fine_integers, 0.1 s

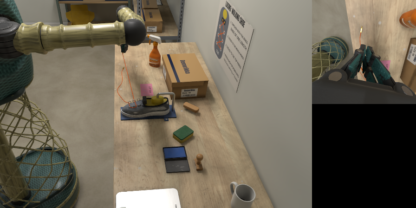R 740 -101 182, -3 -1 -100, 57 -82 0, 4. Base. Camera -181 -1414 1032, 53 57 -63, 75 -66 4
74019,-10147,18213,29927,9392,-456,400,0,0,0

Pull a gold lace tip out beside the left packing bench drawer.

75518,-7537,18402,29983,9417,-288,0,2,0,4
